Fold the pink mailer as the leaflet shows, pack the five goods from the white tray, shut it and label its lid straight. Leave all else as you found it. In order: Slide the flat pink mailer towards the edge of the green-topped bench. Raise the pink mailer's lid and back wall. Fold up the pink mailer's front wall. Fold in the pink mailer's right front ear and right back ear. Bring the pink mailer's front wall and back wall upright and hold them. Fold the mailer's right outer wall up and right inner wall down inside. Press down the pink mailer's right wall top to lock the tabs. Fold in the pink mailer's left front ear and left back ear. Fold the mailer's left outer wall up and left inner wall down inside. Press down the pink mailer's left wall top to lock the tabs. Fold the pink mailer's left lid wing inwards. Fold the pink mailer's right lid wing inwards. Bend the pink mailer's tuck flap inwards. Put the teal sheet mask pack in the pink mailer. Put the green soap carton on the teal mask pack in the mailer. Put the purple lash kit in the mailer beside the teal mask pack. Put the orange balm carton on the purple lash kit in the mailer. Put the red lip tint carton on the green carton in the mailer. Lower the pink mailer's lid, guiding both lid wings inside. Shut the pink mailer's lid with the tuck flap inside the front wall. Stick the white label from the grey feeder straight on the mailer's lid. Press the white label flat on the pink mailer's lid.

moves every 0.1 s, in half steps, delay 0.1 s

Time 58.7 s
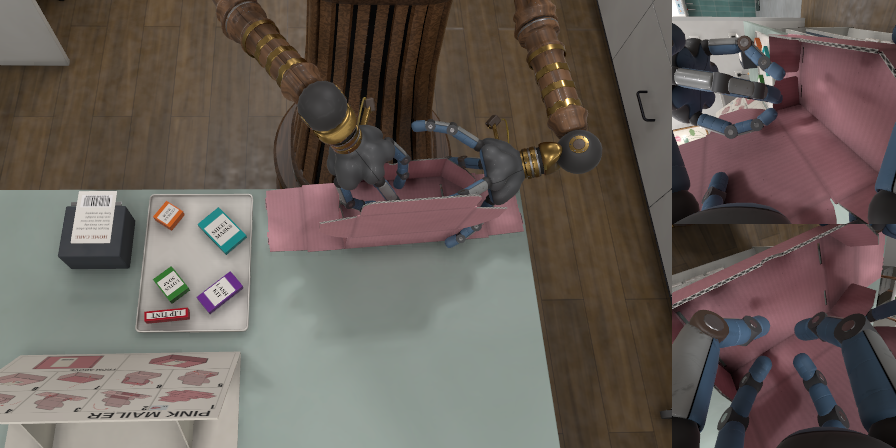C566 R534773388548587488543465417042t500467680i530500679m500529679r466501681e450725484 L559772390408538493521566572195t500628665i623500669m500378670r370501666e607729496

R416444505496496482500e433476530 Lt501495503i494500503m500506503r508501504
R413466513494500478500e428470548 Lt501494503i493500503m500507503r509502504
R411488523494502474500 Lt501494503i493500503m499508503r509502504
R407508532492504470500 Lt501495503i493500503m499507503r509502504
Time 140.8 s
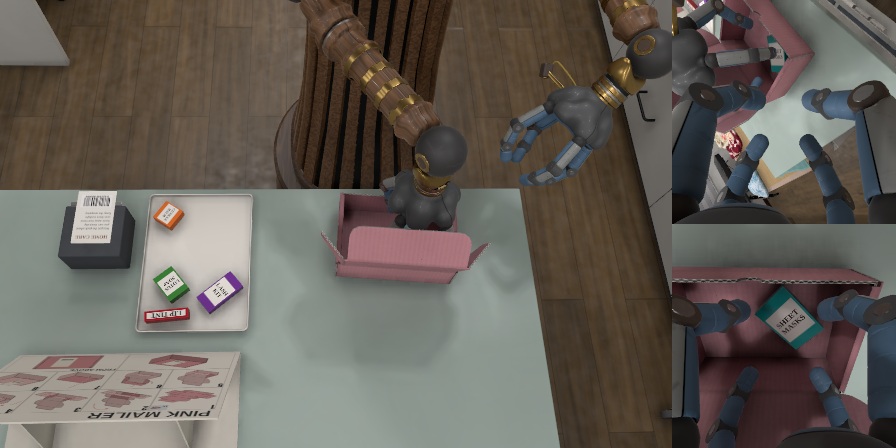C566 R550777371500600495567496426100t500440679i560499679m500560679r441500679e492702462 L600753391440571463505550587060t500540679i540500679m500460679r460500679e620701519

R421470558481500502500
R395486540487500502500
R379494525494500501500 L497500499500500500500
R372498520496502502500
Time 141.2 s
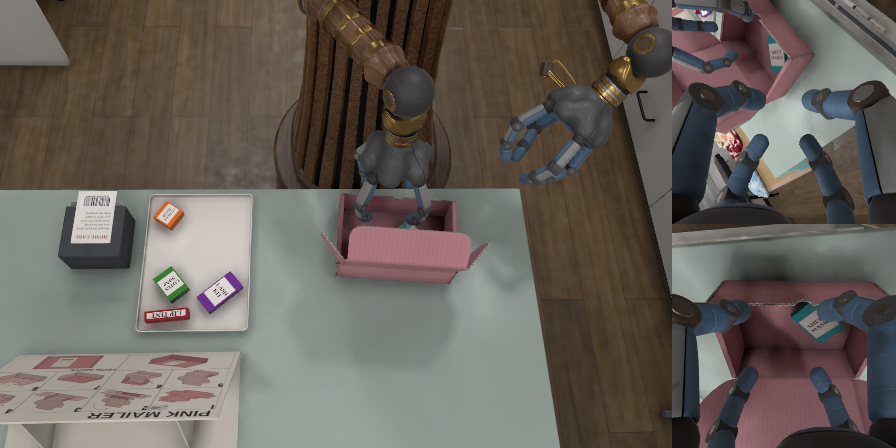C566 R534770382500598481567486427100t500440679i560500679m500560679r441500679e484706486 L600753391440571463505550586060t500540679i540500679m500460679r460500679e620701519

R371498518495502503500
R373498517t500503500i497500500m500497500r503500500 L499498503
R376498509t500509500i491500500m500491500r508500500
R381500493t500513500i488500500m500488500r512500500
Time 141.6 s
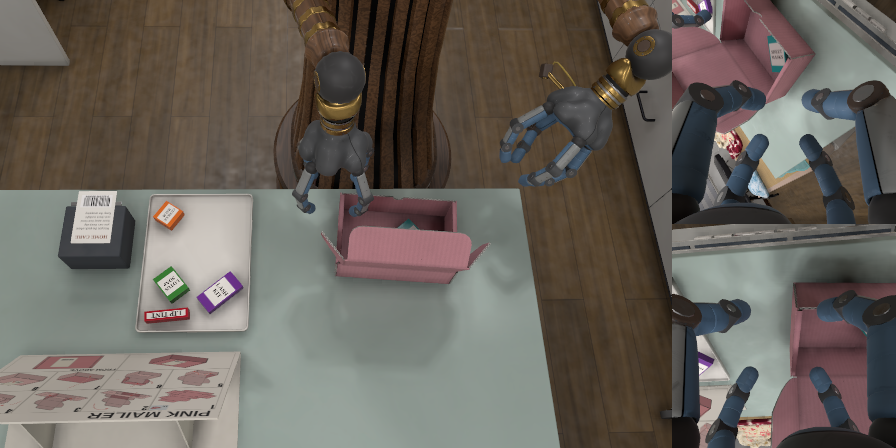C566 R503769386499598478567484427097t500441679i559500679m500559679r442500679e480706503 L600753391440571463505550587060t500540679i540500679m500460679r460500679e620701519

R386502471503502501500t500512500i488500500m500488500r512500500
R389504454507502501500t500504499i494500499m500494499r506500499
R394502438510502502500t500502500i498500500m500498500r501500500
R396504428512502501500t500502499i497500499m500497499r502500499
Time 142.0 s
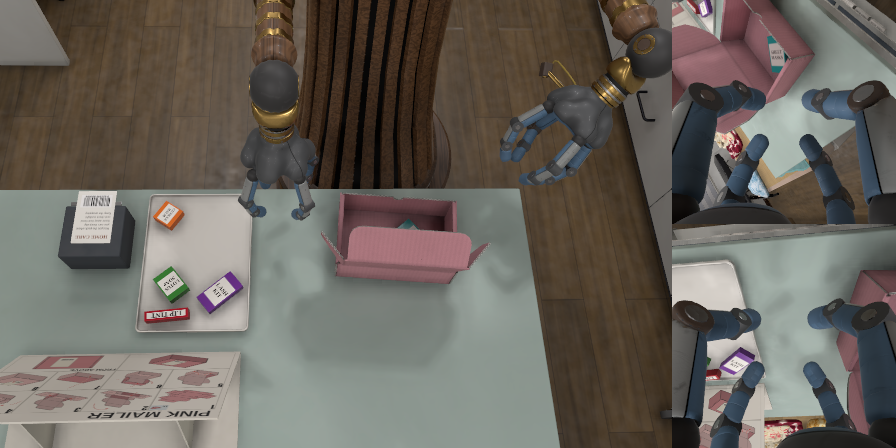C566 R481770380500598480566486427074t500454679i547500679m500547679r453500679e480706497 L600753391440571463505550587060t500540679i540500679m500460679r460500679e620701519

R399504425513504500500t500508499i491500498m500491498r509500498
R401504424513504500500t500501500i498500500m500498500r501500500
R400502422512502501500t500505498i493500498m500493498r507500498
R399502425512502501500t500497500i504500501m500504501r497500501
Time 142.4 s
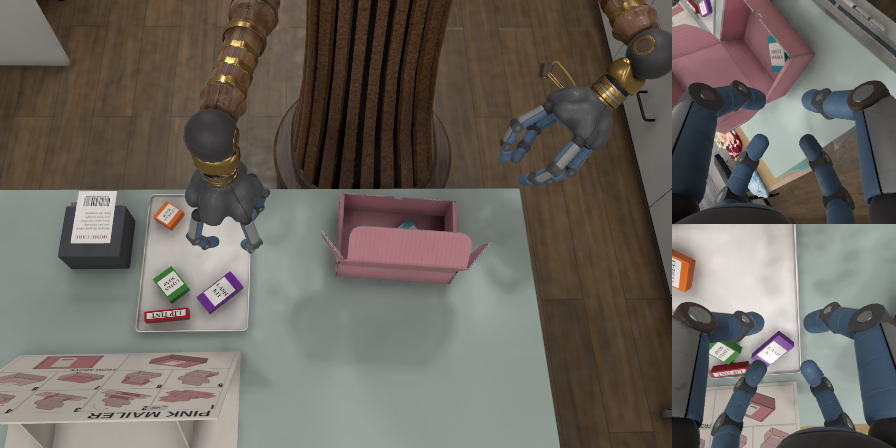C566 R459771363500600490565493424063t500458678i541500678m500541678r458500677e478705473 L600753391440571463505550587060t500540679i540500679m500460679r460500679e620701519

R403508429512502501500t500498501m500503501
R408518438509502500500
R419542461
R433558486501502502500
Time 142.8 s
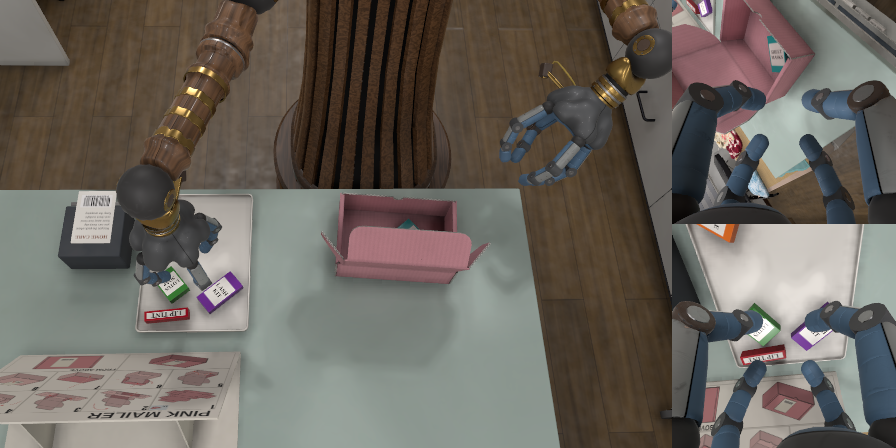C566 R438774348501600500564499423069t500456679i544500678m500544679r456500678e472697446 L600753391440571463505550587060t500540679i540500679m500460679r460500679e620701519

R462540500
R489510501497500504500
hold
R504498503
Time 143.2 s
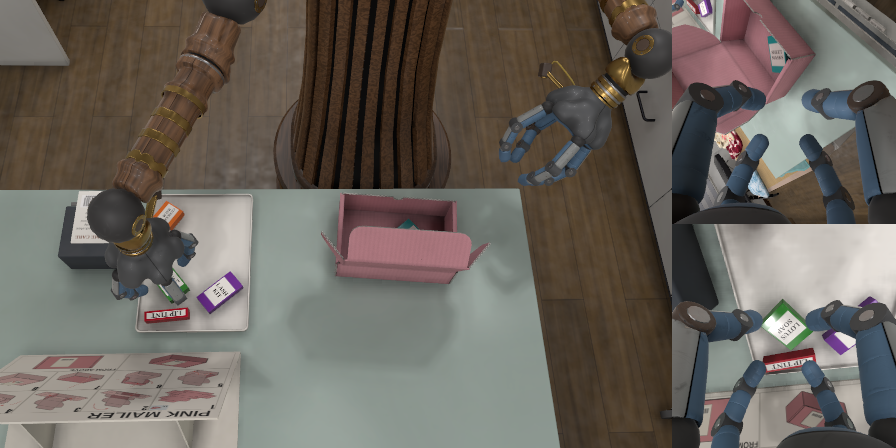C566 R428782345501600501564500423069t500455679i545500678m500544679r455500678e467694440 L599753391440571463505550587060t500540679i540500679m500460679r460500679e620701520

hold
hold
R501500502
R501500502
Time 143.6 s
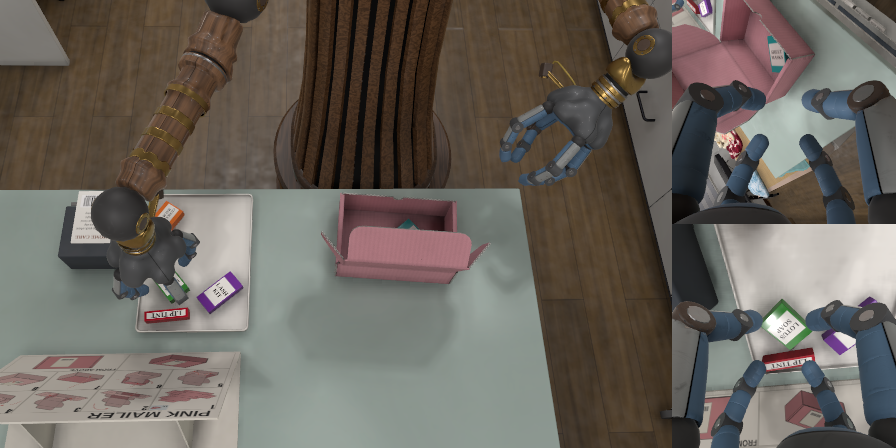C566 R429782345500600500564500423069t500455679i545500678m500544679r455500678e468694441 L600753391440571463505550587060t500540679i540500679m500460679r460500679e620701519

hold
hold
R503514501500490500500t500498500i502500500m500503500r497500500
R504530500500478500500
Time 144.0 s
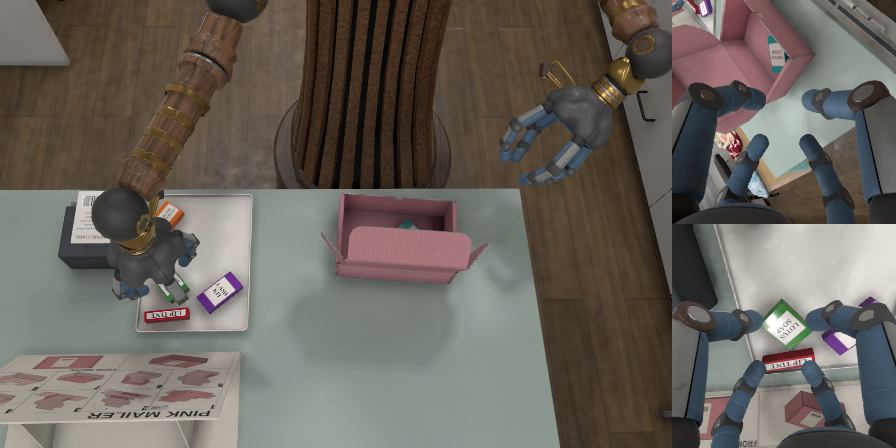C566 R429783345500600500564500423069t500455679i545500678m500545679r455500678e468694441 L600753391440571463505550587060t500540679i540500679m500460679r460500679e620701519

R503538501500478500500t500498500m500502500
R502538499498484501500
R500540500498492501500
R501538502
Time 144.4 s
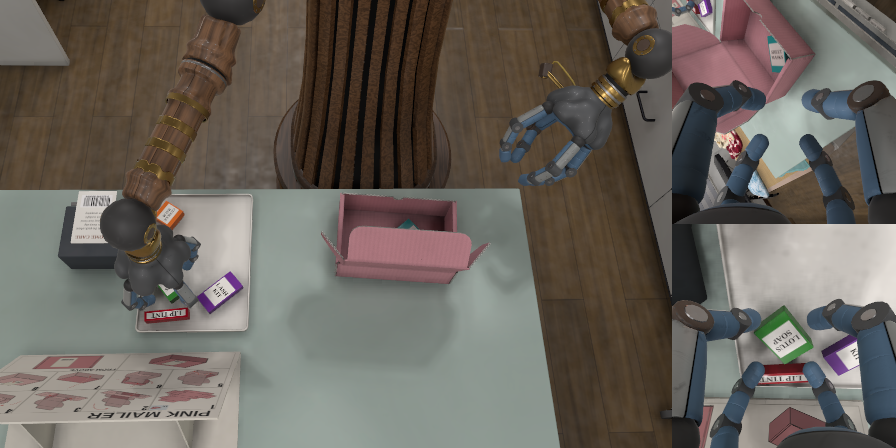C566 R429792345500600500575500434074t500453679i547500679m500547679r453500678e467693438 L600753391440571463505550587060t500540679i540500679m500460679r460500679e620701519

R501524502
hold
hold
Rt500505500i496500500m500496500r504500500
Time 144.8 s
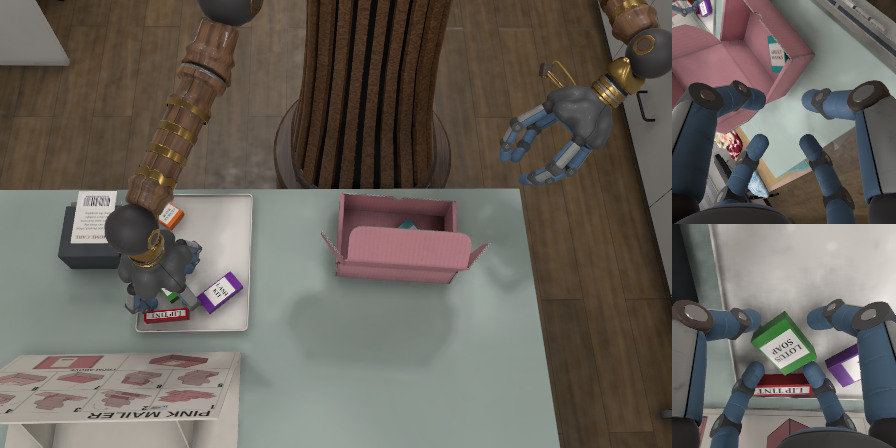C566 R429796345500600500575500434073t500453679i547500678m500547678r453500678e466692437 L600753391440571463505550587060t500540679i540500679m500460679r460500679e620701519

hold
Rt500505500
Rt500505500i496500500m500496500r504500500
Rt500505500i496500501m500496501r504500501
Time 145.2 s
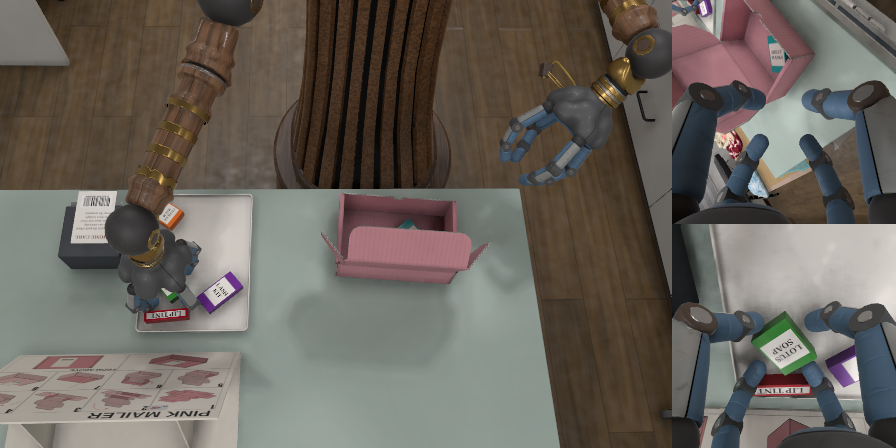C566 R429796345500600500575500434066t500458679i543500678m500543678r456500678e466692437 L600753391440571463505550587060t500540679i540500679m500460679r460500679e620701519

R502502504t500505500
Rt500505500i496500500m500496500r504500500
Rt500502500i495501500m500495500r505500500
Rt500500499i495501500m500499500r506500500
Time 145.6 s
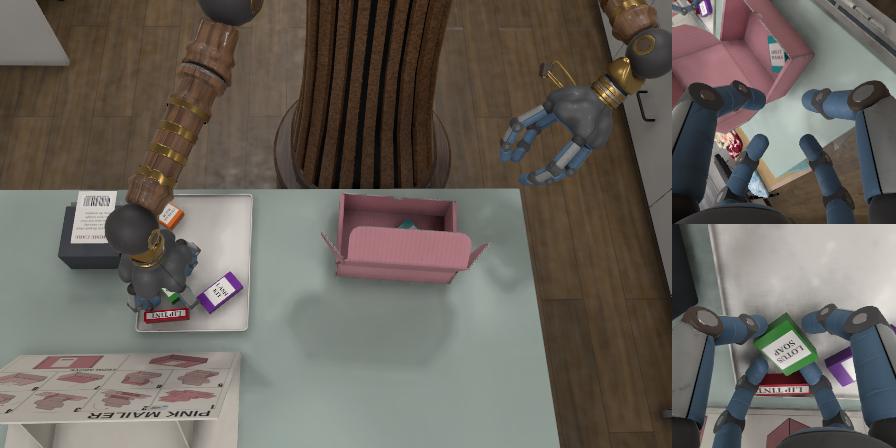C566 R429796344500600500575500434058t500463679i538499679m500540679r461500679e466692437 L600753391440571463505550587060t500540679i540500679m500460679r460500679e620701519

Ri495501500
Ri495500500r505500500
Ri495500500r506500500
Rt500499500i499500500
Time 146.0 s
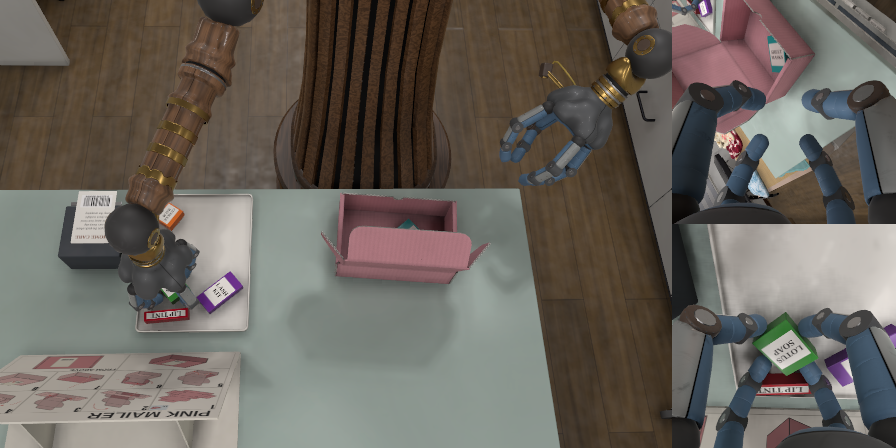C566 R429796344500600500575500434059t500461679i534500679m500540679r466500679e466692437 L600753391440571463505550587060t500540679i540500679m500460679r460500679e620701519

Rr506500500
Ri501500500r506500500
Rr502500500
Rt500504499i492500498m500492498r506500497
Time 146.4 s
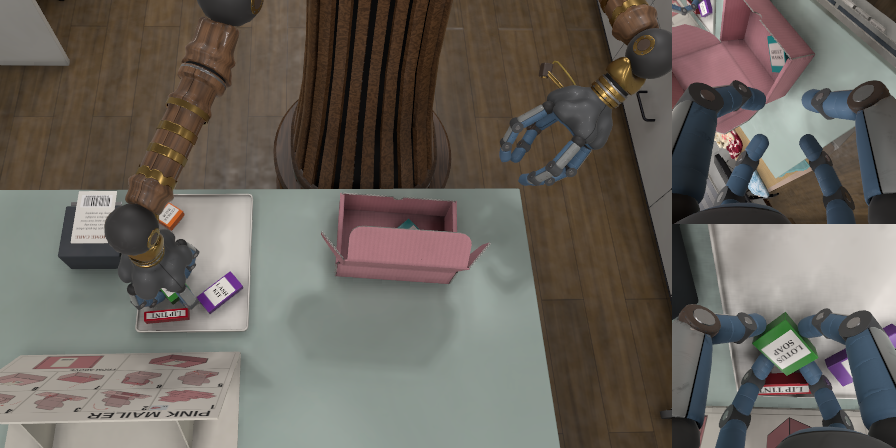C566 R429796344500600500575500434060t500461679i535500679m500540679r472500679e466692437 L600753391440571463505550587060t500540679i540500679m500460679r460500679e620701519

Rt500509497i485500494m500486495r512500494
Rt500512495i480500491m500481492r517500490
Ri482500492r517501491
hold
hold
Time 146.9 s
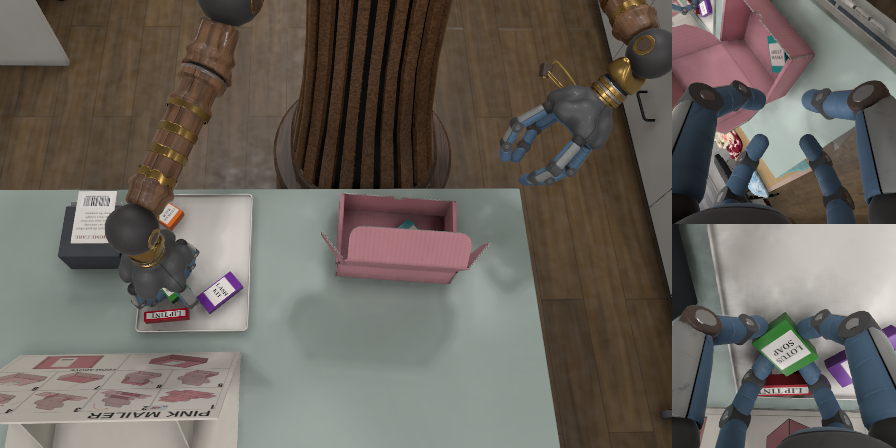C566 R429796345500600500575500434055t500463678i532500678m500538678r473499678e466692437 L600753391440571463505550587060t500540679i540500679m500460679r460500679e620701519

R503456505
R510414511
R538414528496502500500
R569440551493504499500
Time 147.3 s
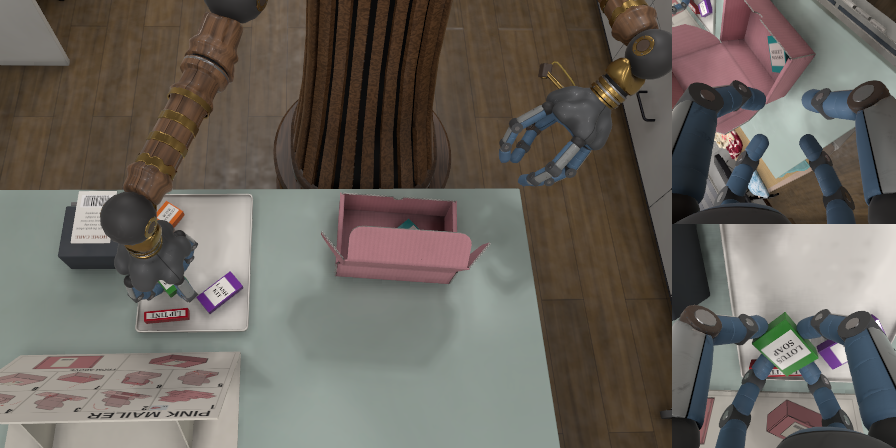C566 R431785346500600499575500433055t500463678i532500678m500537678r473499678e468695441 L599753391440571463505550587060t500540679i540500679m500460679r460500679e620701519

R593462568491504500500
R606472577488506499500
R613478581488506499500
R613478581488506499500
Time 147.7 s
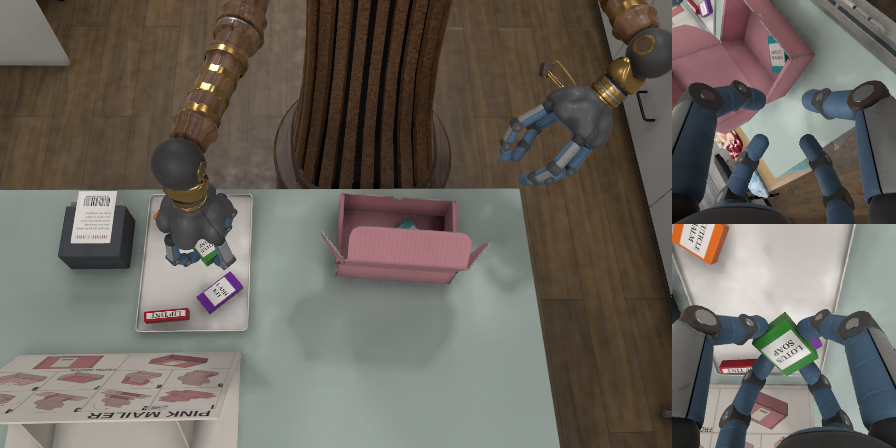C566 R452777360499600491572494431055t500463678i532500678m500537678r473499678e476704465 L600753391440571463505550587060t500540679i540500679m500460679r460500679e620701519

R612478579488506497500
R612478579488506497500
R614480574490506498500
R617482563492504497500
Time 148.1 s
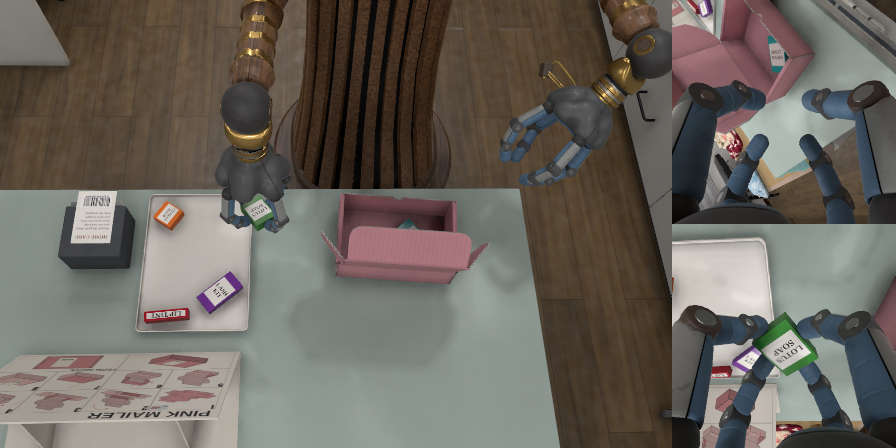C566 R476772377498598481569488428055t500463678i532500678m500537678r473499678e480706491 L600753391440571463505550587060t500540679i540500679m500460679r460500679e620701519

R621486544495504498500
R623490525
R627494505504500498500
R631498490508500498500
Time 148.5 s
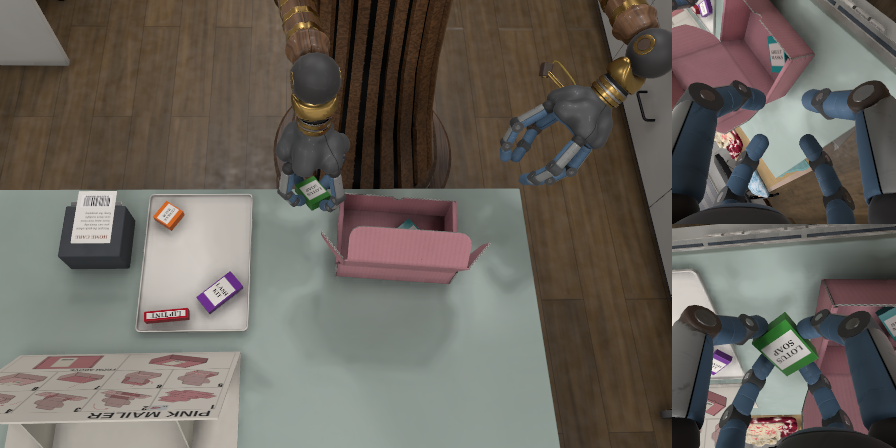C566 R503769385498598478567485427055t500463678i532500678m500537678r473499678e481706502 L600753391440571463505550587060t500540679i540500679m500460679r460500679e620701519

R634500482508500498500
R634498477508500498500
R629500477510500497500
R620506473512498497500i482501492r515501493
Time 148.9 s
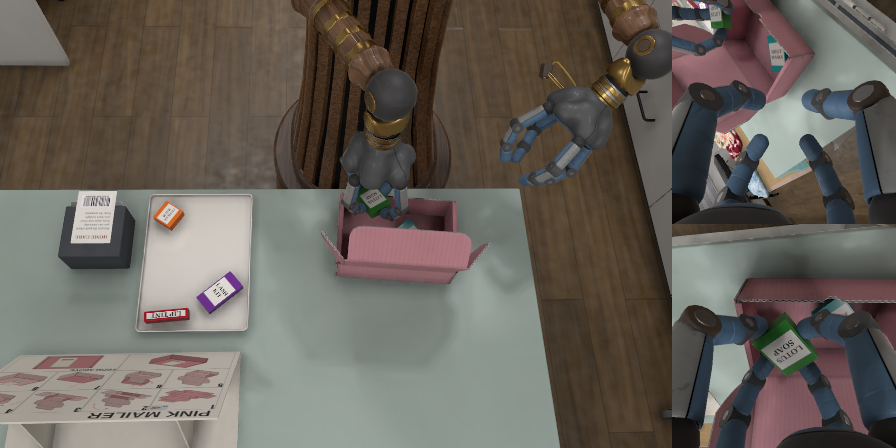C566 R536770379498599485566491426055t500463678i532500678m500537678r473499678e486706480 L600753391440571463505550587060t500540679i540500679m500460679r460500679e620701519

R593524457516498497500
R560546444520500495500
R530572452517500494500
R509586473511500495500
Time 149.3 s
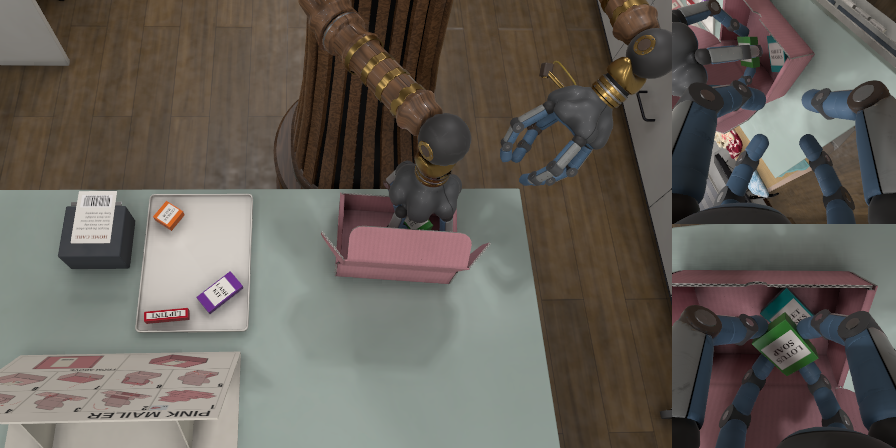C566 R551778371498600497566498425055t500463678i532500678m500538678r473499678e492702461 L600753391440571463505550587060t500540679i540500679m500460679r460500679e620701519

R498574492
R496552500
R496526502
L499498503
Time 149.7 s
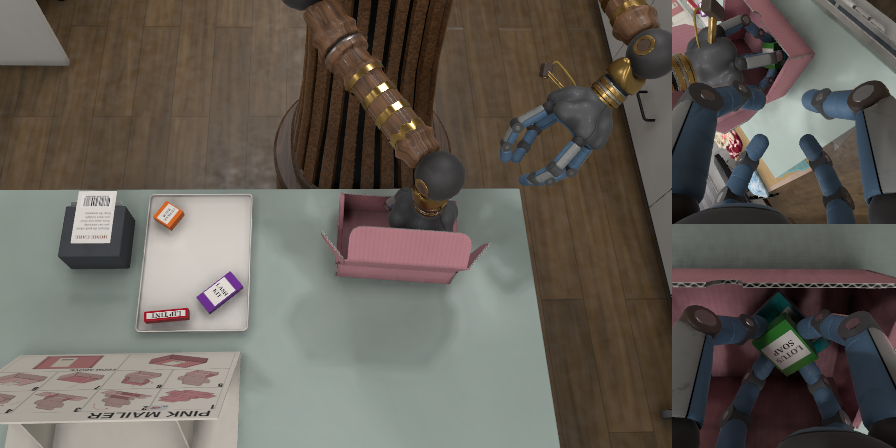C566 R552793368500600500566500425055t500463678i532500678m500537678r473499678e495699453 L600753391440571463505550587060t500540679i540500679m500460679r460500679e620701520

hold
hold
hold
hold
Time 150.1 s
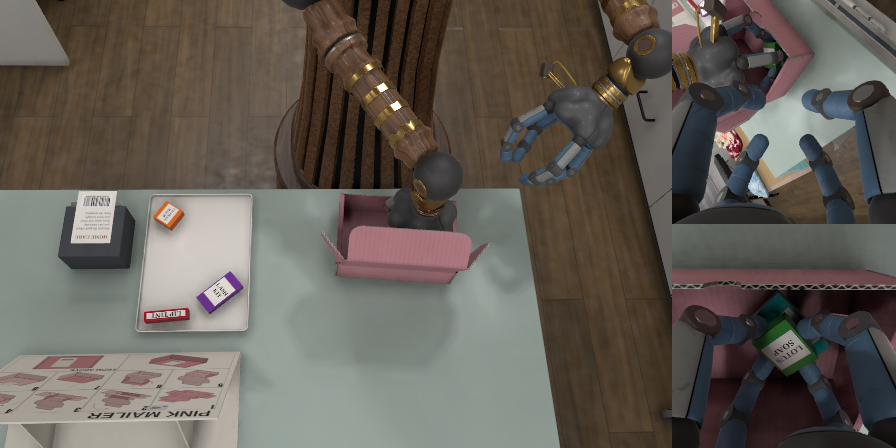C566 R552793368500600500566500425055t500463678i532500678m500537678r473499678e495699453 L600753391440571463505550587060t500540679i540500679m500460679r460500679e620701519

R497498504
R495498504
hold
hold
hold
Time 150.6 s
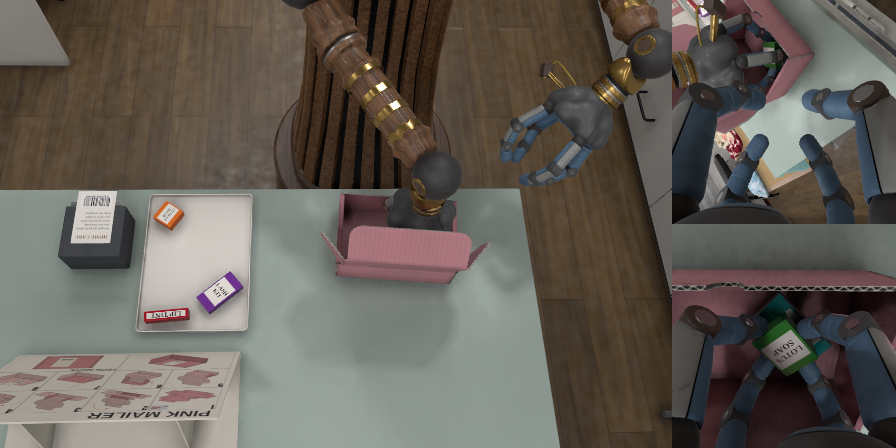C566 R551793368500600500566500425055t500463678i532500678m500537678r473499678e495700454 L600753391440571463505550587060t500540679i540500679m500460679r460500679e620701519

Rt500505498i491501496m500491497r508500497
Rt500501500i499500500m500499500r501500500
Rt500499500i501500500m500501500r499500500
Rt500498500i502500500m500502500r499500500
R498500501m500502499r498500499
Rt500497500i503500500m500502500r498500500
Rt500491500i513500500m500509500r486500500
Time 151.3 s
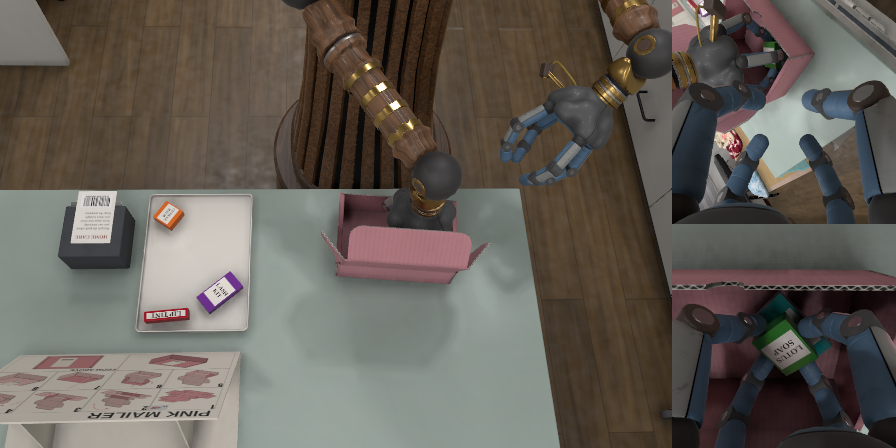C566 R551793368500600500566500425060t500460678i535500678m500540678r470499678e495700453 L600753391440571463505550587060t500540679i540500679m500460679r460500679e620701519

Ri516500500m500508500r483501500
Ri516500500
Rt500499500i507500500
Rt500501501i500500501m500501501
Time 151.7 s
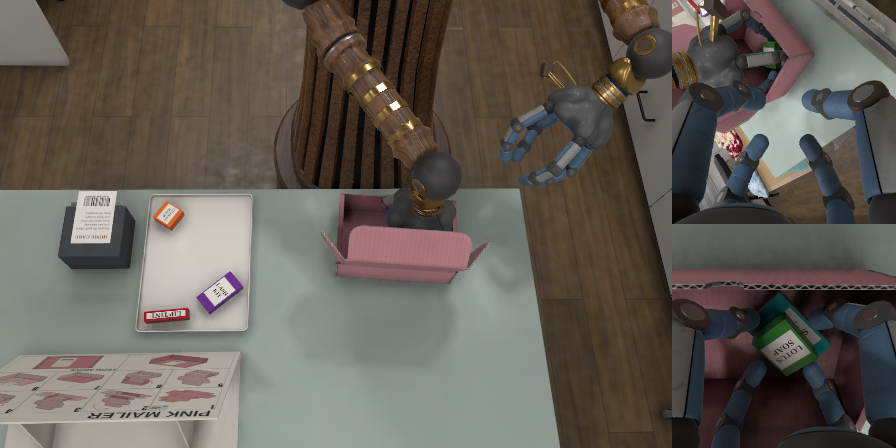C566 R551793368500600500566500425076t500452678i550500678m500548678r455500678e495700453 L600753391440571463505550587060t500540679i540500679m500460679r460500679e620701519

Ri497500501m500499501
Ri497500500
hold
hold
R497454504
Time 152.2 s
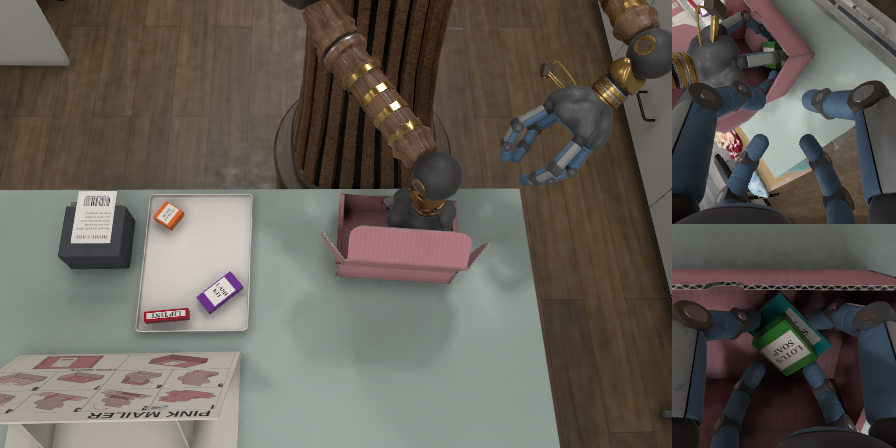C566 R551793368500600500566500425075t500453679i548500679m500547679r453500678e495700453 L600753391440571463505550587060t500540679i540500679m500460679r460500679e620701519

R497412508498500501500
R489408528490500503500
R478426551483500502500
R456446561479500502500
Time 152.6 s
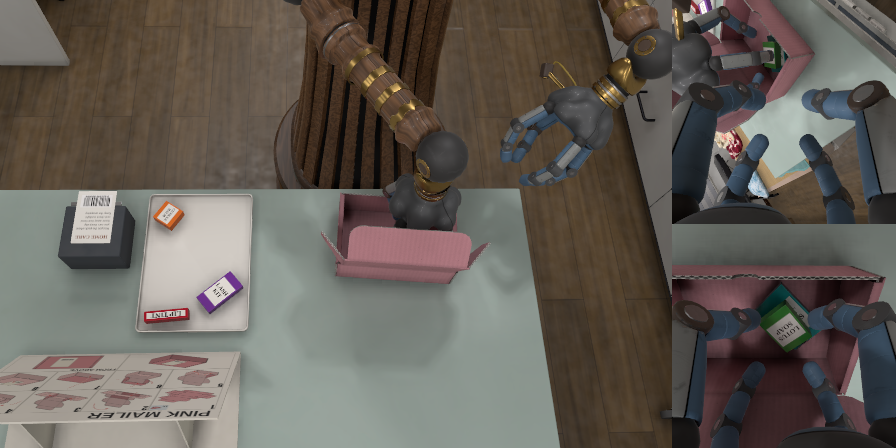C566 R551779370500600496566497425074t500453679i547500679m500547679r453500678e492702460 L600753391440571463505550587060t500540679i540500679m500460679r460500679e620701519

R432462562479500502500
R405480546486500503500
R383494530492500502500
R373498522495500503500
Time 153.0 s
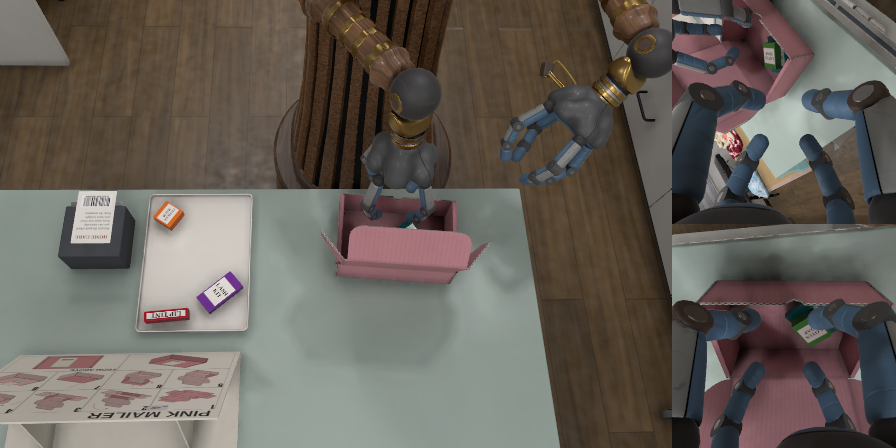C566 R537770382500598482567487427074t500453679i547500679m500547679r453500678e485706484 L600753391440571463505550586060t500540679i540500679m500460679r460500679e620701519

R370498521496502502500
R373498517496504502500
R376498511496506502500t500497500i502500501m500502500r497500501
R386500493498512501500t500496500i503500501m500503500r496500501
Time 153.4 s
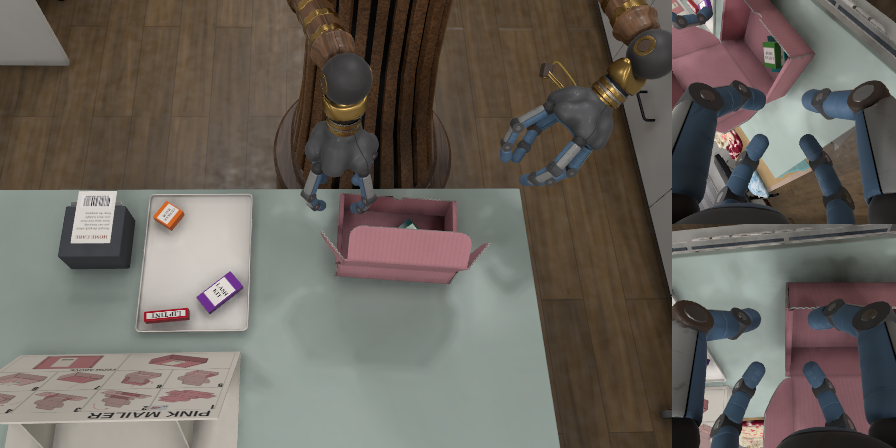C566 R510769385499598479566484426074t500453679i547500679m500547679r453500678e481706500 L600753391440571463505550587060t500540679i540500679m500460679r460500679e620701519

R395502471502520499500i503500500
R407504445508530498500r498500500
R415504421510538497500
R422504407511544495500
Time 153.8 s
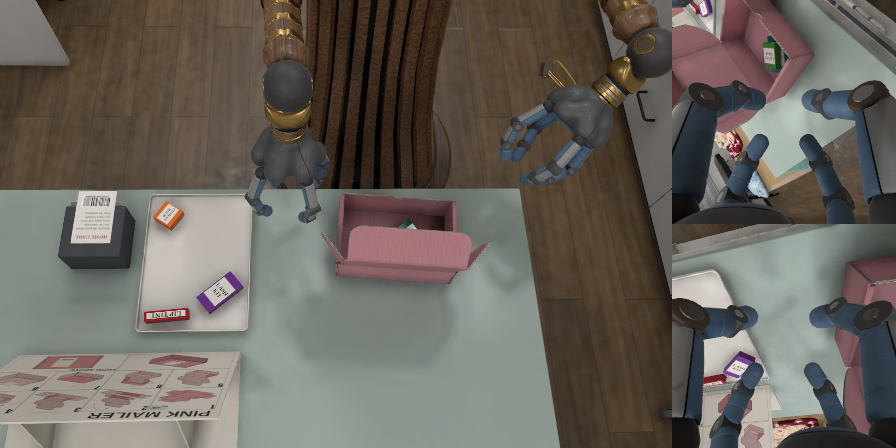C566 R486770379498598480554485417081t500449679i550500679m500550679r450500679e481706496 L600753391440571463505550587060t500540679i540500679m500460679r460500679e620701519

R427504400513548494500
R428504397514550493500
R428504397513548494500
R429508403511544495500
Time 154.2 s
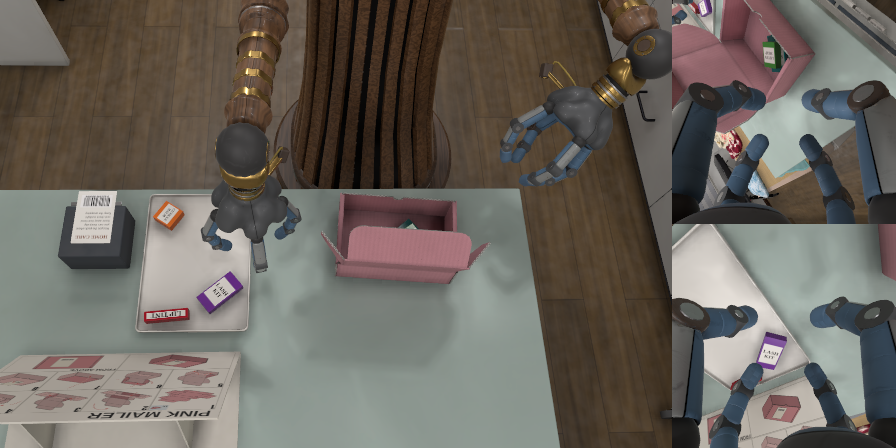C566 R470772357498600492521492403081t500449679i551500679m500550679r449500679e479704467 L600753391440571463505550587060t500540679i540500679m500460679r460500679e620701519

R431518418509540496500
R433540448505526497500
R440556478502510499500
R463540498
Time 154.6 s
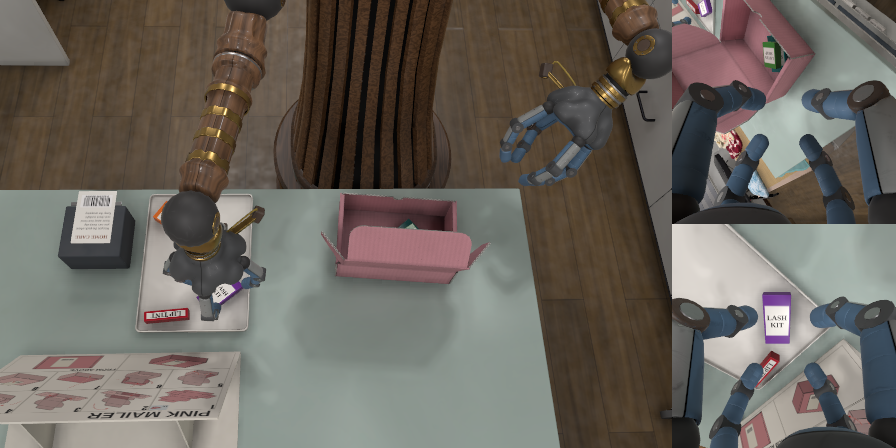C566 R455777340501600500492500400081t500449679i551500679m500550679r449500679e474695442 L600753391440571463505550587060t500540679i540500679m500460679r460500679e620701519

R488512503
hold
hold
hold
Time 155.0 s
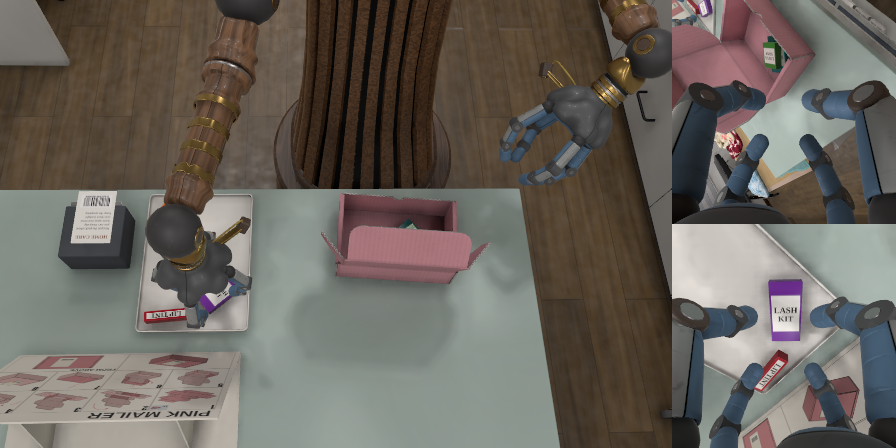C566 R450782339501600500492500400081t500449679i551500679m500550679r449500679e473694439 L600753391440571463505550587060t500540679i540500679m500460679r460500679e620701520

hold
R501500502
hold
hold
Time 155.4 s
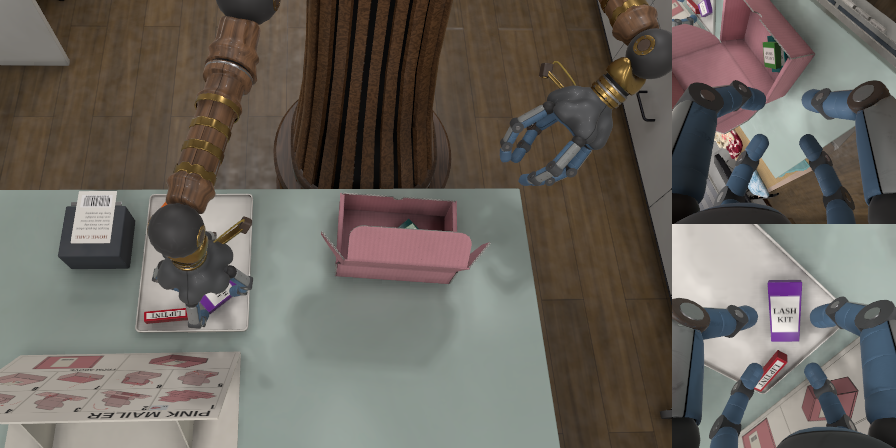C566 R450783339500600500492500400081t500449679i551500679m500550679r449500679e473694439 L600753391440571463505550587060t500540679i540500679m500460679r460500679e620701519

R507530505t500503500i498500500m500498500r502500500
R511560508500498500500t500504499i495500499m500494499r505500499
R508564507t500502500i498500500m500498500r502500500
R503550501
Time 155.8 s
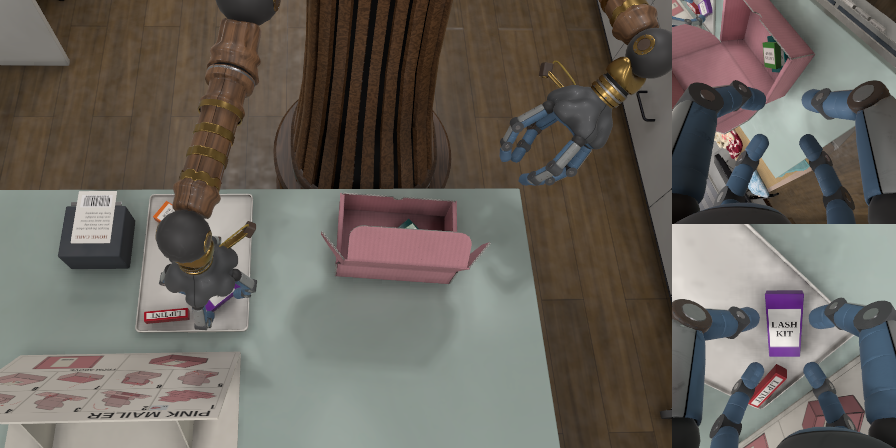C566 R452791340500600501493501400075t500452679i548500678m500547679r452500679e473694439 L600753391440571463505550587060t500540679i540500679m500460679r460500679e620701519

R501526502498500501500
R499506503
hold
Rt500503500i498500500m500497500r503500500
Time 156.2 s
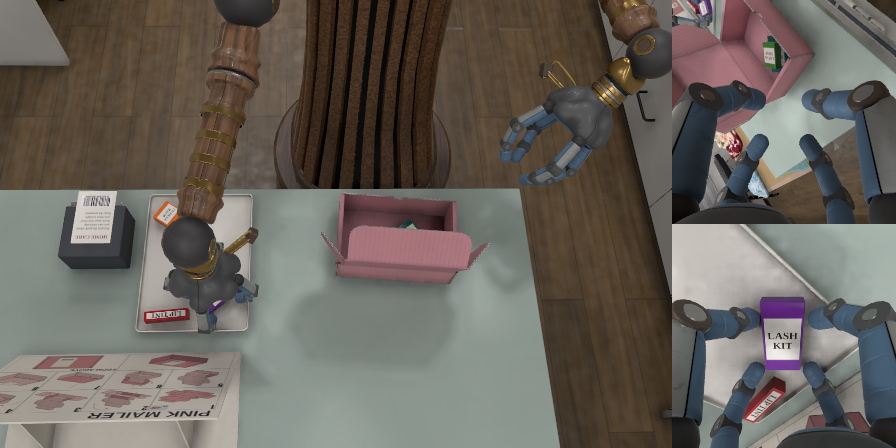C566 R452796339500600500493500400076t500452679i548500679m500547679r452500679e472693437 L600753391440571463505550587060t500540679i540500679m500460679r460500679e620701519

Rt500505500i495500500m500495500r505500500
Rt500505500
Rt500505500i495500500m500495500r505500500
Rt500505500i495500500m500495500r505500500
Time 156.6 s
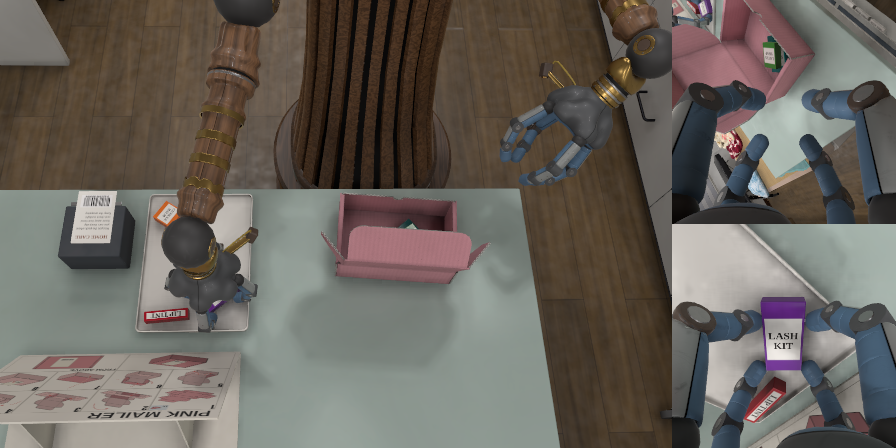C566 R452796339500600500493500400067t500456679i544500679m500543679r456500679e472693437 L600753391440571463505550587060t500540679i540500679m500460679r460500679e620701519

Rt500505500i495500500m500495500r505500500
Rt500501500i499500500m500499500r501500500
Rt500505498i493500497m500493497r507500497
Rt500509496i487500495m500486495r514500495
Rt500513495i482499493m500481493r519500493
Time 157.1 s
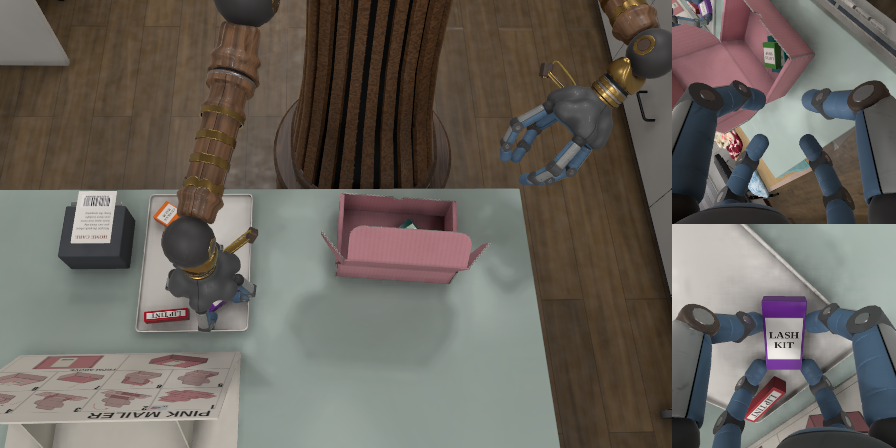C566 R452796339500600500493500400063t500459679i542500679m500542679r458500679e472693437 L600753391440571463505550587060t500540679i540500679m500460679r460500679e620701519

Rm498484494r516502494
Ri486495494r513505494
Ri487492495m494488495r511507495
Rm493488495r511508495
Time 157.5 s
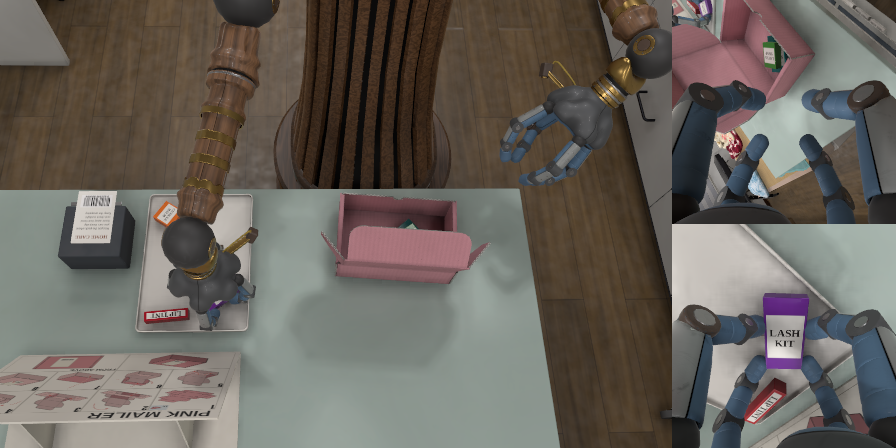C566 R452796340500600500493500400054t500462678i536504677m504536677r464496677e472693437 L600753391440571463505550587060t500540679i540500679m500460679r460500679e620701519

Ri488491495r511509495
R501492502
R502458504i489490495m492488495r512509495
R504422509498496501500
